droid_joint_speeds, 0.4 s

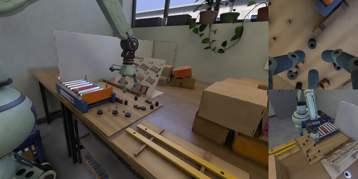R joints 11 41 96 2 37 -27, 504 -97 856, -1 0 -100, 97 25 -1, 31, tips 0 -23 147, 20 12 147, -20 12 147. Torso joints 292. Base. Camera 15 -581 1108, 71 62 -34, 67 -74 6

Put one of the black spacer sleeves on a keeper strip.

[0.00, -0.05, -0.03, 0.01, 0.03, -0.01, 0.78, 0.000, 0.000, 0.000, 0.000, 0.000, 0.000, 0.000, 0.000, 0.000, -0.048, 0.000, 0.000, 0.000]
